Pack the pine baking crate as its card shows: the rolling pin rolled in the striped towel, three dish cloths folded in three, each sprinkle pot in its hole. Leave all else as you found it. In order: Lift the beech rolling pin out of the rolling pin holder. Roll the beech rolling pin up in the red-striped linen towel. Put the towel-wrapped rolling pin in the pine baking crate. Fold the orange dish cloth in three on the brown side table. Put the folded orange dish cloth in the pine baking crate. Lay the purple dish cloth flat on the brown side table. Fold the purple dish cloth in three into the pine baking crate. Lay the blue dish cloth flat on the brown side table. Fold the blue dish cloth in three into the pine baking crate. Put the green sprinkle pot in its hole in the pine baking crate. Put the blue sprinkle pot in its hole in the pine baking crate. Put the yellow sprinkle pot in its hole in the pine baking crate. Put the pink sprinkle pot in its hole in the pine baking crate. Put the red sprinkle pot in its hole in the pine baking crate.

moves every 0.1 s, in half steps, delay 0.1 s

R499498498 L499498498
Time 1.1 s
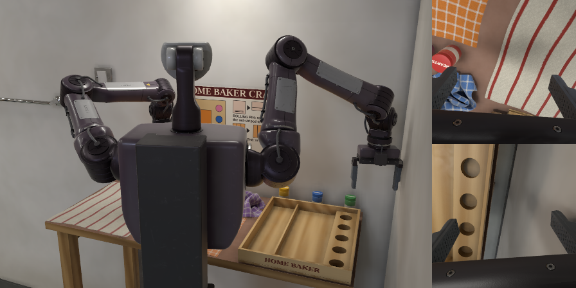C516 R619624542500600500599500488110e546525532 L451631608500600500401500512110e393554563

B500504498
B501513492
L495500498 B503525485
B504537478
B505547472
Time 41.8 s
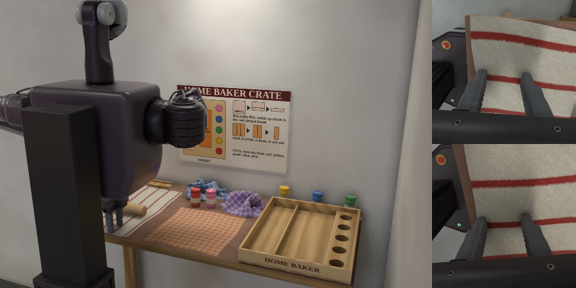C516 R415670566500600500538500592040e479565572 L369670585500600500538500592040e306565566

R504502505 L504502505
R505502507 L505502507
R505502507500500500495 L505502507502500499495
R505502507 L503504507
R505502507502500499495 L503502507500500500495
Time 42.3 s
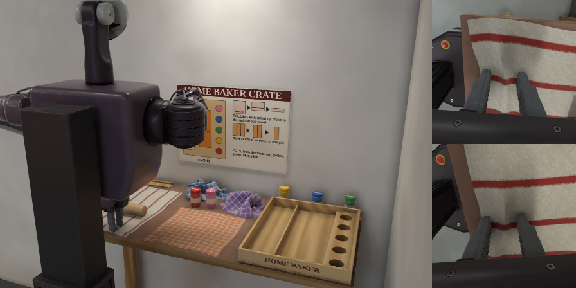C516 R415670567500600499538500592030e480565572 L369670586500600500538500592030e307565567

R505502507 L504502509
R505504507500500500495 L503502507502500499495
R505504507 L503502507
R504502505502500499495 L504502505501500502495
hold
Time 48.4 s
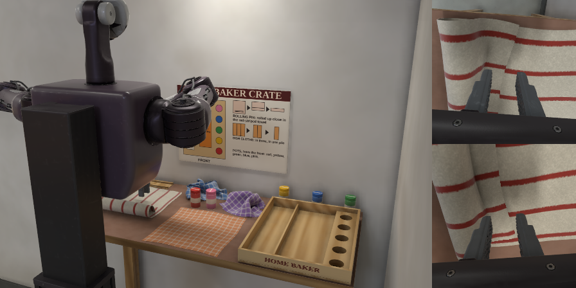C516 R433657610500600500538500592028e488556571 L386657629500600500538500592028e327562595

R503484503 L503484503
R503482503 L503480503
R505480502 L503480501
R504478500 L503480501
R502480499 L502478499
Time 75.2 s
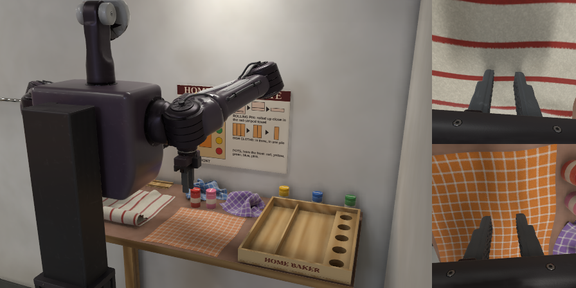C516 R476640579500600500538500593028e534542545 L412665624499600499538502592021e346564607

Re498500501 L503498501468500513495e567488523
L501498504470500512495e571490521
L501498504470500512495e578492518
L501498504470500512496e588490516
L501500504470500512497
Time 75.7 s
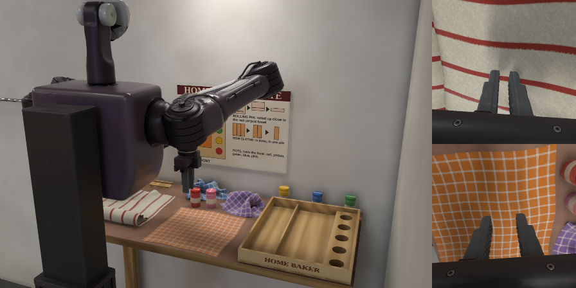C516 R476640579500600500538500593028e534542545 L412665625488594469536533587009e364561612

L501498502472500511500e598508504
L502498499480500508497
L503496501489500504500
L499498496494500502500
L499498496
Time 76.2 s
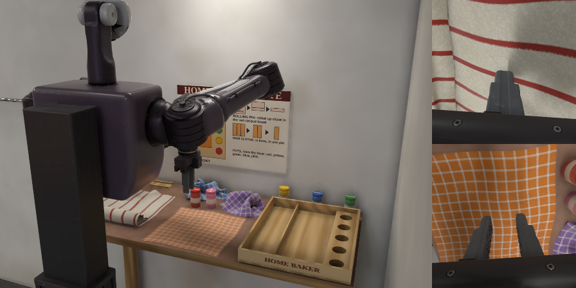C516 R476640579500600500538500593028e534542545 L413664626480585451532552579000e385562613

hold
hold
hold
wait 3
L497500497
hold
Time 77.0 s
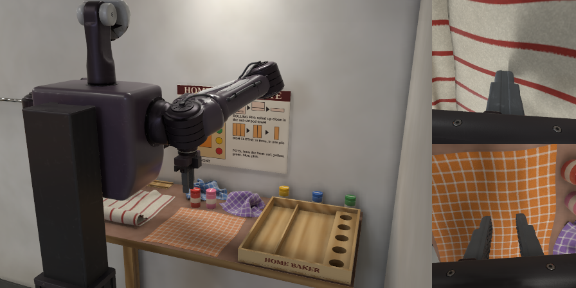C516 R476640579500600500538500593028e534542545 L413664626480585451532553579000e385563613

L499498496
hold
R499494498 L499494496e512492497
R499480498e502484499 L499480496e513480499
R499464498e502470499 L499464496e510470498
R500456496e502460499 L499456496e508464499
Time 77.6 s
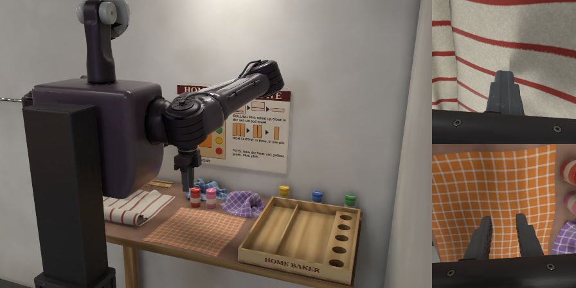C516 R476638580500600500538500593028e534540545 L413663626480585451532553579000e385560613

R499454496e500458500 L499454496e508462499
R499462498e500464500 L499460496e510468498
R499476498e500472504 L499474496e513478499
hold
hold
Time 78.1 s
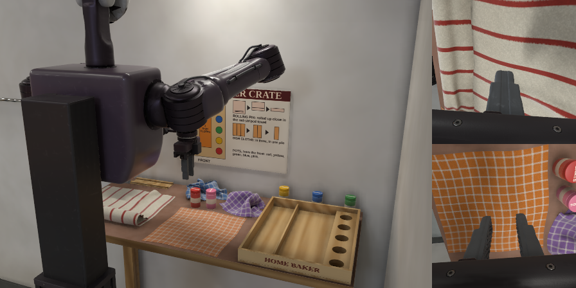C516 R476628579500600500538500593028e534530545 L413652626480585451532552579000e385549613

hold
hold
hold
R492498497501500502529 L498496494502500499540
R482502499501500504500 L498496494504500499540
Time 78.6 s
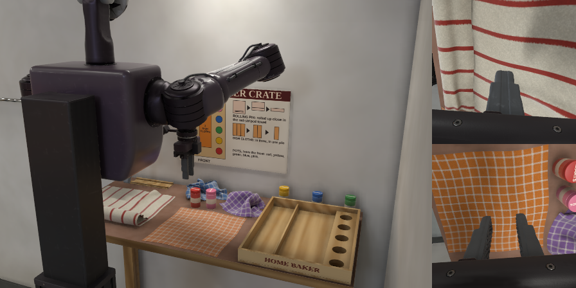C516 R476628579500600500538500593028e534529545 L413652626480585451532553579000e385549613

R467506498502500506500 L496498489506500498540
R454508499503500507500 L492500486509500496540
R444512499504500509500 L491498484513500495540
R439514499504500509500 L491496482513500495534
R440516500504500511500 L491496478513500495500
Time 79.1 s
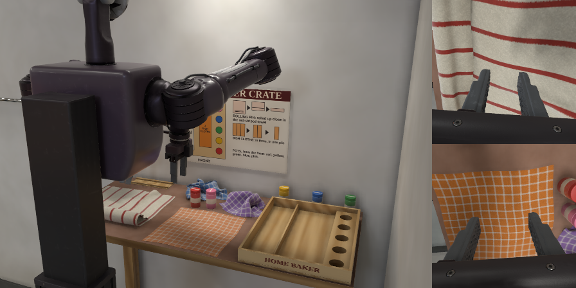C516 R466630580494600502538500593057e531533549 L411652624483589458534546582040e376547613

R442516500504500511500e481520523 L493498477515498494500
R447516497504500511500e480514519 L493498477515498494500
R449516497504500511500 L491498473515500494500
R454516497504500511500 L489498472515500494500
R455516496504500511500 L489498472515500494500
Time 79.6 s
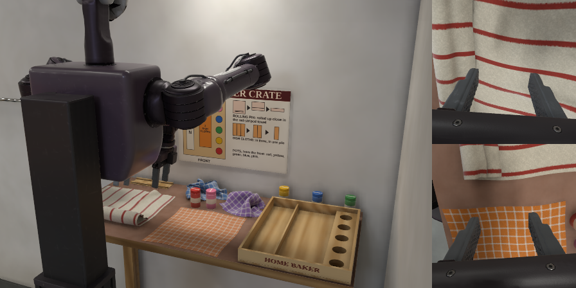C516 R450635580484599506538500593057e526538555 L409652618488595470536532588059e361544611

R457518496505500513500 L491498471513500495500
R462520496505500513500 L490498470513500495500
R467520494504500511500 L490500470515500494500
R469518493504500511500 L490500470515500494500
R474518493504500509500 L489498468513500495500
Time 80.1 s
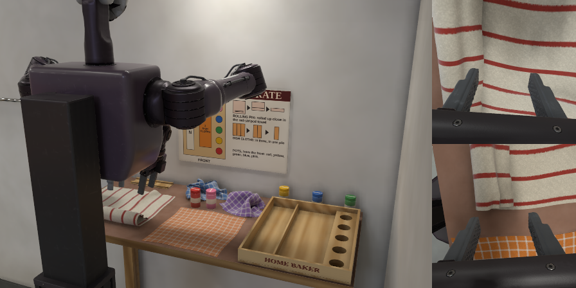C516 R439641580474596510538500593057e523545558 L406652611494599484537517591059e349543608

R479520491504500509500 L490500465516500496500e466514486
R481522490 L488502466517500495500e463518483
R484524491 L488504464515500494500
R484524491 L486506460515500494500e467520481
R486524491 L487508458517500493500e464526480
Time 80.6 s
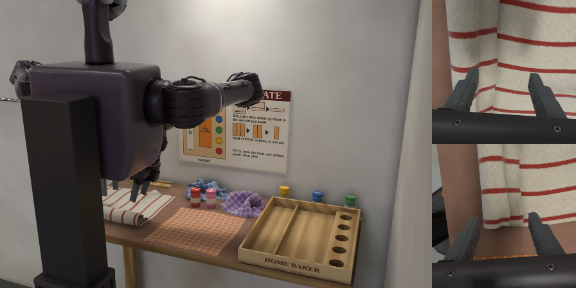C516 R432647579468594513537500593057e522552560 L402652602500600499537501593059e338546603

R487524490 L487512456517500493500e467526477
R490524491 L487512456517500493500e468526474
R493524492 L487510458516500496500e469532476
R496520491 L490510463514500497500
R500514494 L491508473509500496500
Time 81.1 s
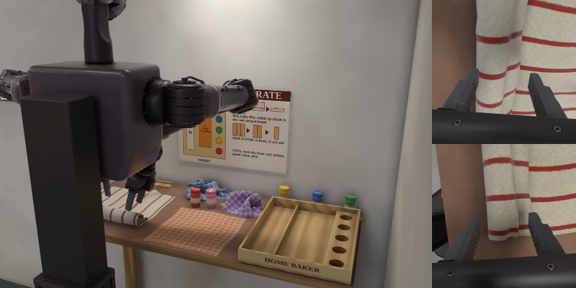C516 R428654577468594513538500593057e518557561 L398656591506599514537484592059e328554596

R501508497 L496502484506500498500
L499500492
L500500496
hold
hold
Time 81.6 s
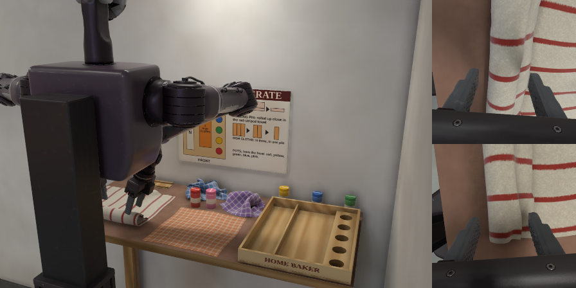C516 R428657576468594513538500593057e518559561 L396657587507598519537480591059e326556594

hold
hold
hold
L504498499
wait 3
R499500498500500500506 L500500496504500499500
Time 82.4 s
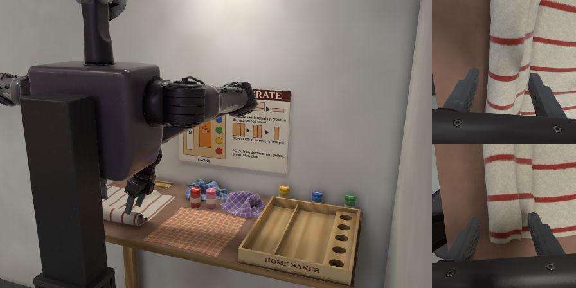C516 R428657576468594513538500593057e518559561 L397657587508598519537480591059e326556594

R500504500 L500504496507500497500
R498508501 L500508496511500496500e478518477
R499512503 L502510495515500494500e465524462
R499514503 L500510496519500493500e462514455
R499514503 L503512497519500493500e465508456
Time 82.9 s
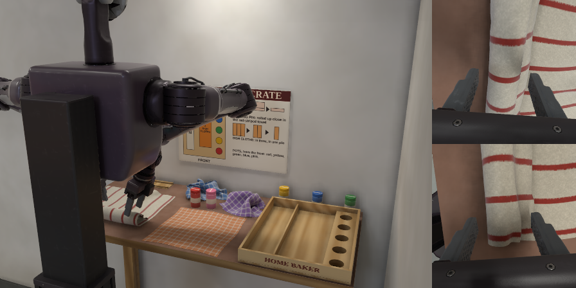C516 R428659577468594512538501593063e517560562 L397659587511596527536471589059e321560589

R498514501 L504512499519500493500e471508460
R496514501 L501512504517500493500e480508471
R496514500 L500512506517500493500e496518489
R496514501 L502512506515500494500e508524503
R496514501 L503512507513500495500e513526510
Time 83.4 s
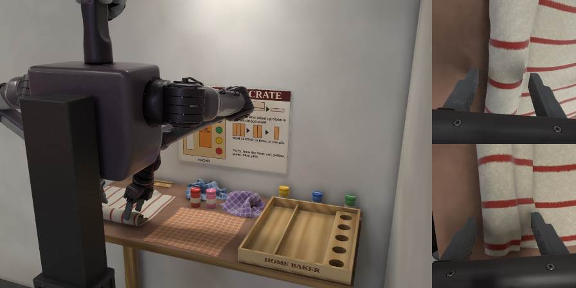C516 R427663578468594512538501593063e515563562 L397663587517590541533456583059e315563581

R497510499 L502510506512500497500e510524509
L501504502
R501502497 L501500497504500499500
hold
L501500497
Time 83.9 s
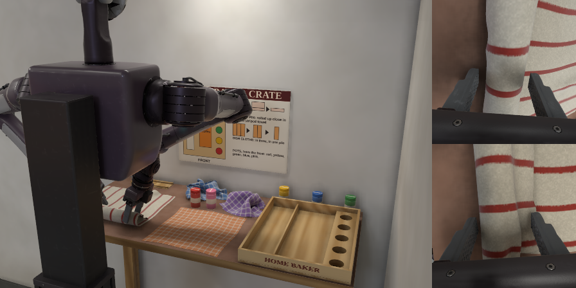C516 R426665579468594512538501593063e514564563 L397665589519586548532449580059e318568582

L501500497
L501498497500500500495
R501498497500498500500 L503498497
hold
Le498504494
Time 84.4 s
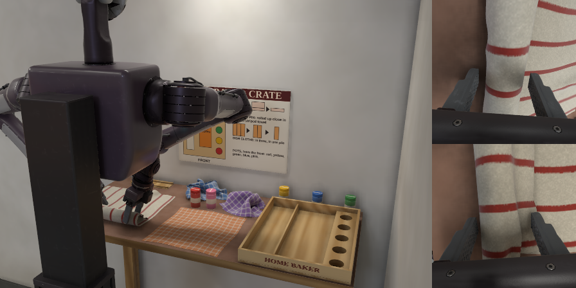C516 R426665579468594512537501593063e514564563 L397665589519586548532448580059e318568582

hold
L500498496501502502495
hold
R502498499 L505500496496500500495
L505500496492500501500
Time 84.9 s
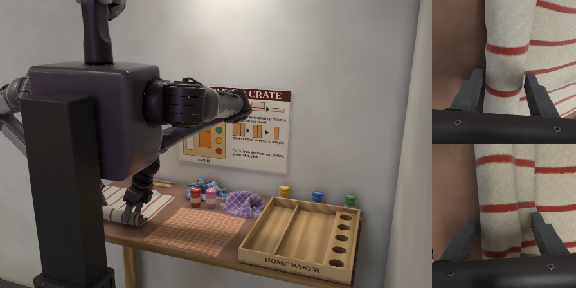C516 R426665578468594512537501593063e514564563 L397665589519586548533448579049e318569582

R503498501 L505500496488500503495
L503500497485500506500
R503500501 L502500499483500507500
R503500501 L500500500483500507500
R503498501 L498500501480500508500
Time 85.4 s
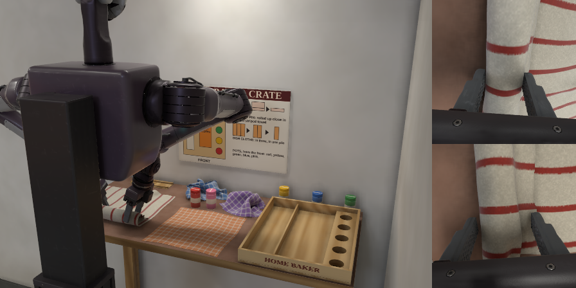C516 R426665579468594512537501593063e514564562 L398665589516591538534459585044e316565581

R501498504 L499500503476500510500
R501498504 L500500504473500513500
R503498503 L500500504471500514500
R503500503e497492503 L501500504471500514500
R503500503 L501500502470500512500
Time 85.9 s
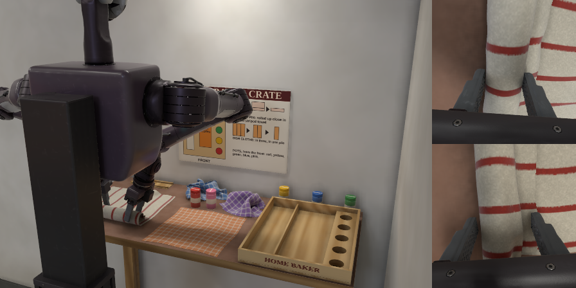C516 R427665581468594512537501593063e514564562 L398665591506599515537484591044e325567590

R501498504 L503500501470500512500
R502498506 L503500501470500512500
R503498503 L503500501470500512500e543498532
R503498503 L503500501470500512500e548492534
R503498503 L503500503470500512500e551486536
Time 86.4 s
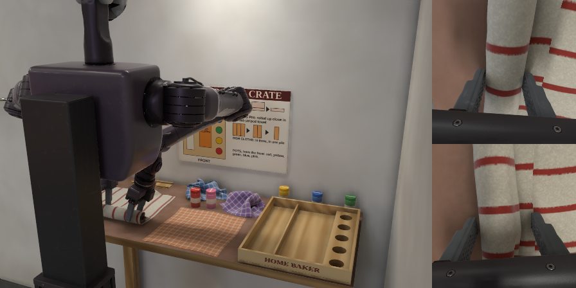C516 R427665582468594512537501593063e514563563 L398665592494599486537515592044e335568599

R503498503 L503500503470500512500e552486533
R503498503 L503500501470500512500e555490530
R503500503 L503500501471502509500e558496526
R503500503 L503500501480500508500e549494521
L503500501487500505500
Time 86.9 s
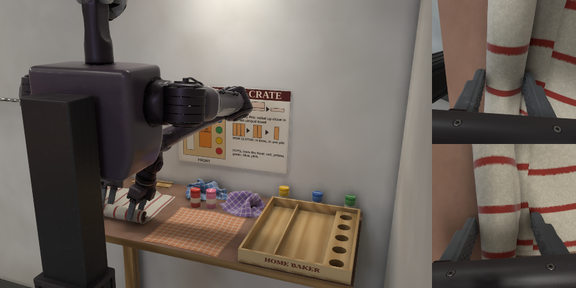C516 R428665584468594512537501593063e514562563 L399665593483589458534545582044e350565607

hold
L501498497498500501500
L501498497500500500500
hold
hold
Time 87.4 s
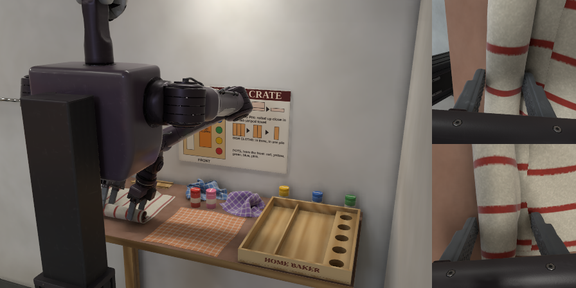C516 R428665584468594512537501593063e514563563 L399665594481586452532552579044e354565609

R501498497
hold
hold
L501500497500500500514
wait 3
L502500499
hold
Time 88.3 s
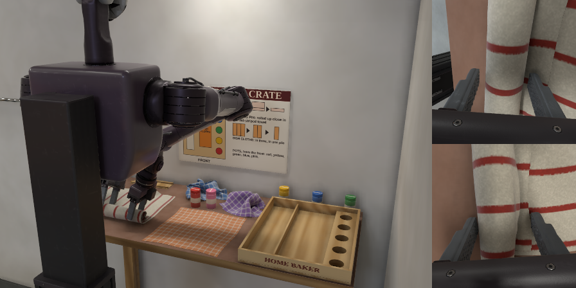C516 R428665584468594512537501593063e514562563 L399665594481586452532552579057e354565609

hold
hold
hold
hold
L500498500502500499500e506490504
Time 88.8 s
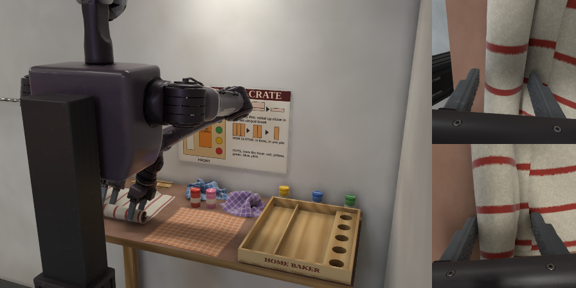C516 R428665584468594512537501593063e514562563 L399665594481586452532552579057e354565609

L501494502504500499500e504484505
L503490503507500497500e494486500
L503486501515500494500e479484496
L501486502522500491500e466484490
L499490498527500491500
